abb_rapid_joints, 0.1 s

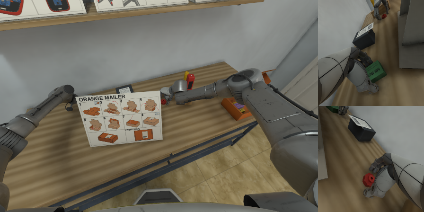R joints 72 32 -109 70 51 -11 48, 751 -65 818, 4 3 -100, 72 69 5, 63, tips 12 11 134, 25 90 135, 6 91 135, -11 92 131. L joints 38 51 -38 64 95 -53 -54, 698 418 819, 3 -4 -100, -63 78 -5, 72, tips 11 -7 134, 25 -95 136, 6 -95 136, -12 -95 131. Torso joints 809. Base. Head -3 50. Camera 135 -2 1503, 64 -3 -77, -5 -100 0
T_ROB_R: MoveAbsJ [71.9,31.6,-108.9,70.1,50.7,-11.1,48.1], vmax, fine, tool0;
T_ROB_R: g_MoveTo 63.1;
T_ROB_R: Set_thumb [12.1,11.2,134.0];
T_ROB_R: Set_index [24.9,90.3,135.4];
T_ROB_R: Set_middle [6.3,90.7,135.3];
T_ROB_R: Set_ring [-11.4,91.5,131.3];
T_ROB_L: MoveAbsJ [37.6,50.6,-38.3,63.9,95.2,-52.5,-53.7], vmax, fine, tool0;
T_ROB_L: g_MoveTo 71.8;
T_ROB_L: Set_thumb [11.4,-7.0,134.0];
T_ROB_L: Set_index [25.2,-94.9,135.8];
T_ROB_L: Set_middle [6.4,-95.1,135.8];
T_ROB_L: Set_ring [-11.5,-95.5,131.4];
Set_torso [808.8];
Set_base [0.0,0.0,0.0];
Set_head [-2.9,49.9];

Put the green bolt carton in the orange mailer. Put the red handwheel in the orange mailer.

T_ROB_R: MoveAbsJ [71.6,31.7,-108.5,70.0,50.2,-11.2,48.1], vmax, fine, tool0;
T_ROB_R: g_MoveTo 63.4;
T_ROB_R: Set_thumb [12.0,11.2,133.7];
T_ROB_R: Set_index [24.9,90.5,135.9];
T_ROB_R: Set_middle [6.3,90.9,135.4];
T_ROB_R: Set_ring [-11.4,92.1,131.3];
T_ROB_L: MoveAbsJ [37.6,50.5,-38.3,63.7,95.1,-52.4,-53.9], vmax, fine, tool0;
T_ROB_L: g_MoveTo 71.9;
T_ROB_L: Set_thumb [11.9,-7.4,134.0];
T_ROB_L: Set_index [25.1,-94.4,135.7];
T_ROB_L: Set_middle [6.3,-94.4,135.8];
T_ROB_L: Set_ring [-11.3,-95.0,131.4];
Set_base [0.0,0.1,0.0];
Set_head [-3.1,49.9];
